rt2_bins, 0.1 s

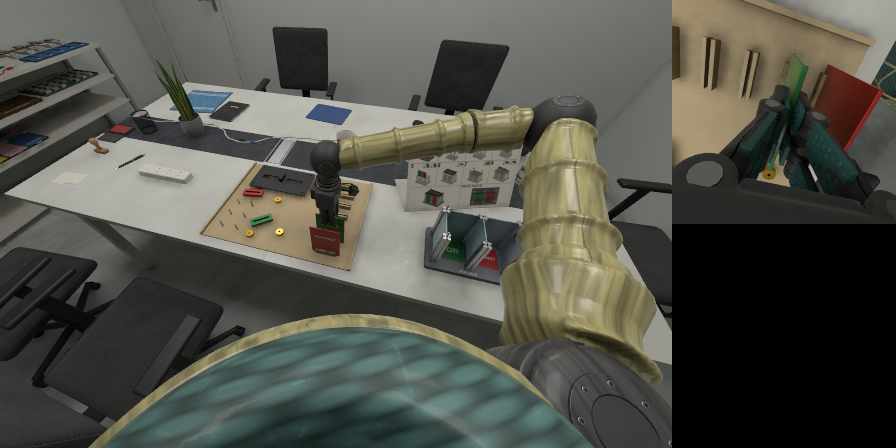R 611 -128 119, -1 0 -100, -86 51 1, 3. Base. Head -15 51. Camera 124 -20 712, 61 -16 -78, -26 -97 0

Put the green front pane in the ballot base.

0 128 128 129 128 128 128 255 128 128 128 128 128
